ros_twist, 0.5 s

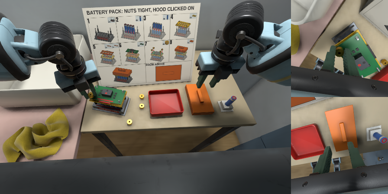R 461 -226 926, 1 0 -100, 1 -100 0, 36. L 462 181 894, 1 0 -100, 41 -91 0, 18. Base. Head -3 58. Camera 183 -4 1296, 53 -3 -84, -5 -100 0

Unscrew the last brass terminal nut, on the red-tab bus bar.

right_twist: {linear: {x: 0.000, y: 0.000, z: 0.000}, angular: {x: 0.00, y: 0.00, z: 0.00}}
right_gripper: {position: 0.036}
left_twist: {linear: {x: 0.001, y: 0.001, z: 0.000}, angular: {x: -0.03, y: -0.01, z: 2.10}}
left_gripper: {position: 0.012}
cmd_vel: {linear: {x: 0.000, y: 0.000}, angular: {z: 0.000}}
head: {pan: 0.00, tilt: 0.00}
